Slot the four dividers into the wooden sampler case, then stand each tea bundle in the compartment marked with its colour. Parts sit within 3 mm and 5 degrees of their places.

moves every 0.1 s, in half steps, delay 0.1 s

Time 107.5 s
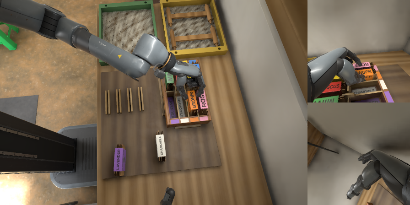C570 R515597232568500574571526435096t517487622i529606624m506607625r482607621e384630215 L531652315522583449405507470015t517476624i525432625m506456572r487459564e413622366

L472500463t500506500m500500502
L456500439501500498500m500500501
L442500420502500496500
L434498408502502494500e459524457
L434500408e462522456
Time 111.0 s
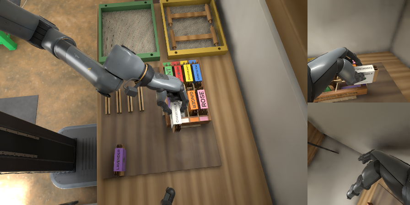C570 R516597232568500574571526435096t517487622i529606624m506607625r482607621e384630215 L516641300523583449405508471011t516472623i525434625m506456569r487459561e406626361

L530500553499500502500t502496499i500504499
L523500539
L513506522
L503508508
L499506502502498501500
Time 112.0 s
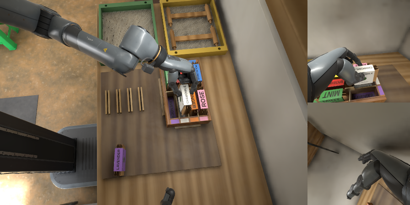C570 R515597232568500574571526435096t517487622i529606624m506607625r482607621e384630215 L524643314522583449405507471011t517473623i525434625m506456568r487458560e409623367

L500506500
L499512502499502497500
L498518504
L500524504
L498526504
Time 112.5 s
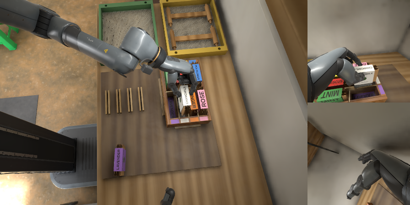C570 R515597232568500574571526435096t517487622i529606624m506607625r482607621e384630215 L524645314522583448404508472011t517473623i525434625m506456568r487458560e407623367

L496538500500500496500
L496548498500500494500
L497540497500500494500
L497528497
L496514498
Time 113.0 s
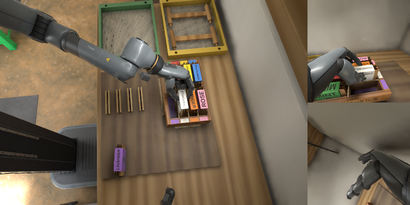C570 R515597232568500574571526435096t517487622i529606624m506607625r482607621e384630215 L523655314525582448405512472011t517473623i525434625m506456568r487458560e403625364

hold
L500500500
hold
Lt500497500
L500502500t500499500i500501500
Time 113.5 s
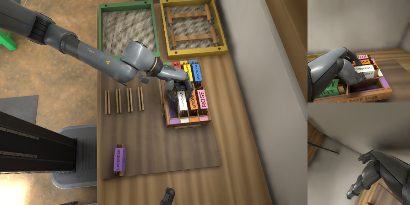C570 R515597232568500574571526435096t517487622i529606624m506607625r482607621e384630215 L523657314526582448405512472011t517473623i525434625m506456568r487458560e403626364

Lt500501500i500499500
L499502502i500498500
Lt500502500i500498500
L499498502i500498500
L498492499
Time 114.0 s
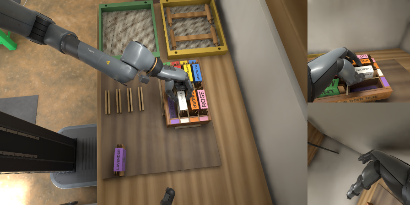C570 R515597232568500574571526435096t517487622i529606624m506607625r482607621e384630215 L523658314526582448405512472014t516475623i525432625m506456568r487458560e403626364

L498478499
L500470500m500500502r500500502
L500478500t501501500m500500504r500501504
Li500499500m500500505r500501505
Lt500502500m500500505r500501504
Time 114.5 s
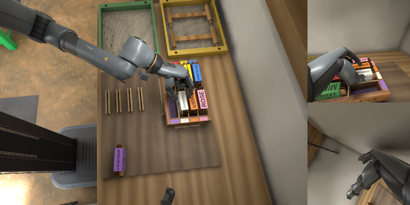C570 R515597232568500574571526435096t517487622i529606624m506607625r482607621e384630215 L523653314526582448405512472016t517476623i526431625m506456570r487459563e403625365

hold
L497500497t500504500i500497500
L484500485t500505500i500495500r500500501
L467500469t500505500
L445498450500502500500e463512485
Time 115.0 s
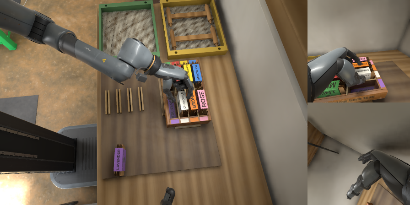C570 R516597232568500574571526435096t517487622i529606624m506607625r482607621e384630215 L520653312525582448405512472022t517480623i526427625m506456574r487460566e402626364

L429498436502504501500i500499500
L419500428502506501500
L415500422500506500500
L414500420500504500500
L415498422502506501500e442504463
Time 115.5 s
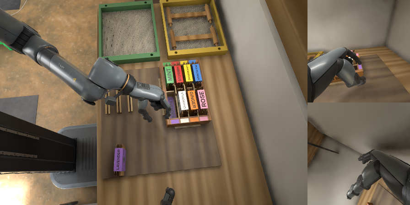C570 R515597232568500574571526435096t517487622i529606624m506607625r482607621e384631215 L499653293523582448404512476025t517483623i526425625m506456574r487460567e388630357

L417500423502506501500e446500469
L419500424500506500500e446500467
L426500433e452498470
L435502441500504500500
L447504450
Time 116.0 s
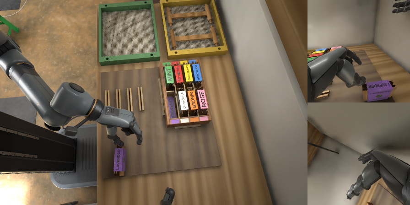C570 R515597232568500574571526435096t517487622i529606624m506607625r482607621e384630215 L477653273521583448403513480025t517483623i526425625m506456574r487460567e373630347

L459504462500502500500
L470504473
L480504481
hold
L497502497
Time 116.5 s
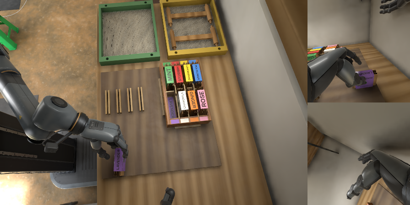C570 R515597232568500574571526435096t517487622i529606624m506607625r482607621e384630215 L468653264521583448403513482025t517483623i526425625m506456574r487460567e365629341

hold
hold
L501516503t500497500i500502500
L503530503t500491500i499508500
L502532501t500488500i499511500
L500528500t500498500i500502500
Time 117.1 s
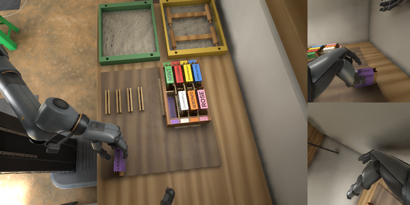C570 R515597232568500574571526435096t517487622i529606624m506607625r482607621e384630215 L468657264521583448403513482021t517480623i526428625m506456574r487460567e365629341

Lt501495499i500505499m500500499r500500498
Lt500502500i500501500m500500501r500500501
L500500500t500497499i499505499m500500499r500500499
Lt500493499i499507498m500500497r500500498
Lt501490498i499509497
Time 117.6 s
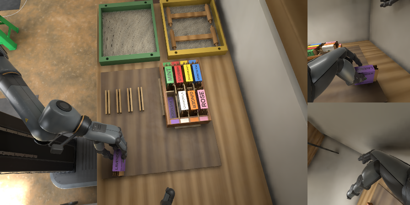C570 R515597232568500574571526435096t517487622i529606624m506607625r482607621e384630215 L468661264521583448403513482013t517474623i525434625m506456575r487460566e364628341

L500496500m500500497r500500497
L503476503i499508498m500500497r500500497
L511452511t502491498m500500497r500500497e517504511
L530436532501500503500m500500497r500500497
L552430553503498503500i499509498m500500497r500500497
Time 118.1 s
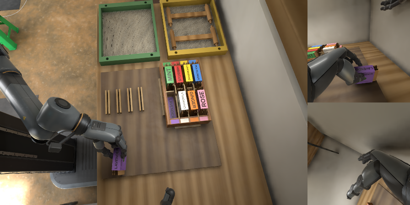C570 R515597232568500574571526435096t517487622i529606624m506607625r482607621e384630215 L469655265521583448403513482010t516473623i525436624m506456569r487460562e366629342

L570444572506494502500
L581466583506492502500m500500497r500499498
L586484587505494504500
L587494589507494505500e567500536
L585498588507492503500t502490498m500499498r500499499e566496535
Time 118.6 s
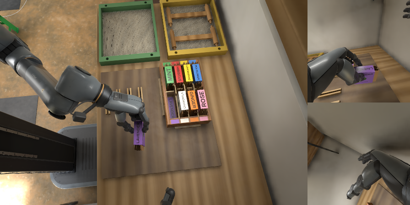C570 R515597232568500574571526435096t517487622i529606624m506607625r482607621e384630215 L488643285520585452403510478010t516473623i525436625m506456565r487459558e381631348

L582500585506492502500
L572500572504494502500
L559498561504496502500
L546498547504496502500
L533500535
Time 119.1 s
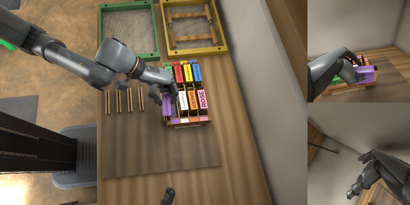C570 R516597232568500574571526435096t517487622i529606624m506607625r482607621e384630215 L510643307520588457404508473011t516473623i525436625m506455563r487458557e397629356

L518504520
L506508507
L500506500
hold
hold
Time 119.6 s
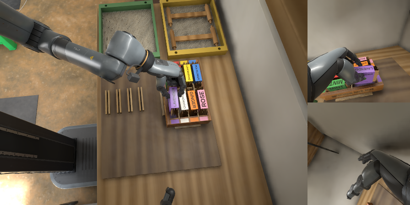C570 R515597232568500574571526435096t517487622i529606624m506607625r482607621e384630215 L514644312520588458404508472011t516473623i525436625m506455563r487458557e400629357

hold
L504502502498496504500
L508506501497492507500
L506510500t503491498r500499499
L503514499
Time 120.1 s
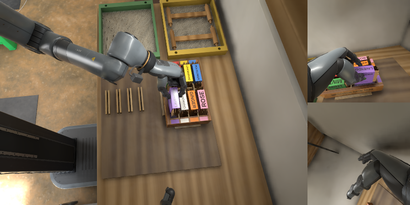C570 R515597232568500574571526435096t517487622i529606624m506607625r482607621e384630215 L515645312519588457405505469011t516473623i525436625m506455563r487458557e401629356

L499518497
L499522497498500499500
L498532506489500495500
L495540513482500491500
L493538512486500492500
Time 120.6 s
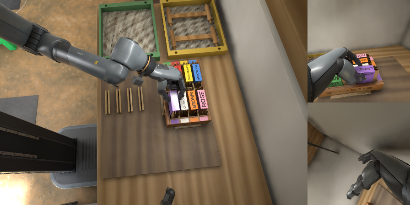C570 R516597232568500574571526435096t517487622i529606624m506607625r482607621e384630215 L515652312521586453405505468011t516473623i525436625m506455563r486457556e399629355

L494528504
L497514501
hold
hold
hold
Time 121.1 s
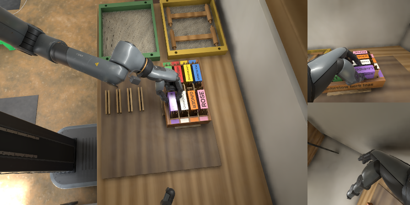C570 R516597232568500574571526435096t517487622i529606624m506607625r482607621e384630215 L514657313523583449405506468011t516473623i525436625m506455563r486457556e394630355

L500502500501502498500t502493498i499507498
L500504500t501498500i500502500
Lt500501500i500499500
Lt500501500i500499500
L498496499t500502500i500498500
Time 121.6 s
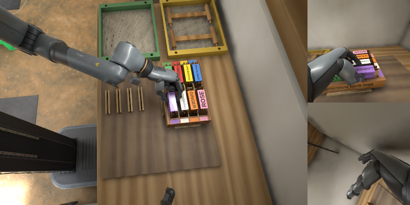C570 R515597232568500574571526435096t517487622i529606624m506607625r482607621e384630215 L514658313523583449405507469013t516474623i525435625m506455563r486457556e394630356

L497490501
L497478501
L500472500i500499500m500501504r500501503
L500480500i500499500m500500506r500501505
Li500499500m500500506r500501505
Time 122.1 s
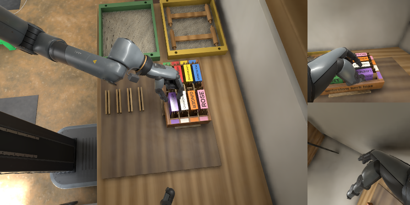C570 R515597232568500574571526435096t517487622i529606623m506607625r482607621e384630215 L514653313523583449405507469015t516476623i525433625m506456565r487458558e394630356

Li500499500m500500506r500501505
L500500500m500500505r500501505
L500496500t500502500i500497500m500501505r500501504
L498476499t501507500i501493500r500501503e504496510
L493452495
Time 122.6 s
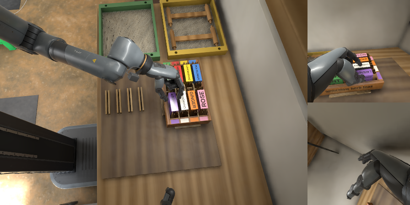C570 R515597232568500574571526435096t517487622i529606624m506607625r482607621e384630215 L514652313523583449405507469017t516477623i526430625m506456574r487459565e394630356

L478430485
L460418471t500502500
L438428451
L422446438
L419466439e458506481
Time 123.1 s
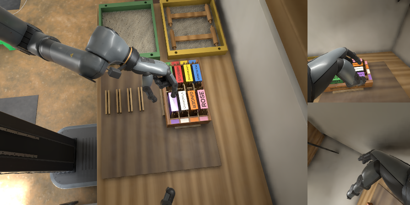C570 R516597232568500574571526435096t517487622i529606624m506607625r482607621e384630215 L503633305523583449405508469025t517483623i526425625m506457575r487460567e393630356

L427484445
L441496454
L453500461
L465500470
L476500479
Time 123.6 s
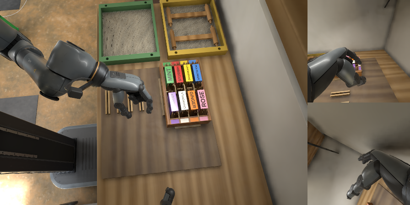C570 R515597232568500574571526435096t517487622i529606624m506607625r482607621e384630215 L486630291523583450405508469025t517483623i526425625m506457575r487460567e382631350

L489500491
hold
hold
hold
hold
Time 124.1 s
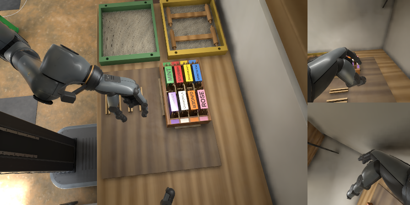C570 R515597232568500574571526435096t517487622i529606624m506607625r482607621e384630215 L484630290523583449405507469025t517483623i526425625m506457575r487460567e379631349

hold
hold
hold
hold
hold
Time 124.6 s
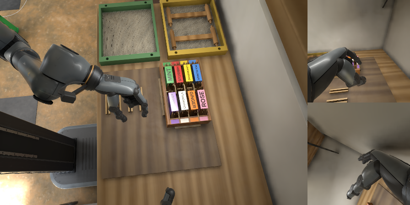C570 R515597232568500574571526435096t517487622i529606624m506607625r482607621e384630215 L484630290523583449405507469025t517483623i526425625m506457575r487460567e380631349

hold
hold
hold
hold
hold
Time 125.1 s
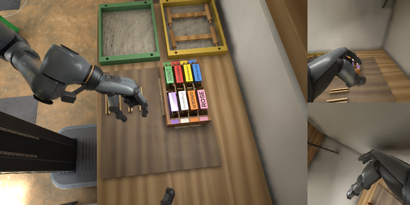C570 R515597232568500574571526435096t517487622i529606624m506607625r482607621e384630215 L484630290523583449405507469025t517483623i526425625m506457575r487460567e380631349

done
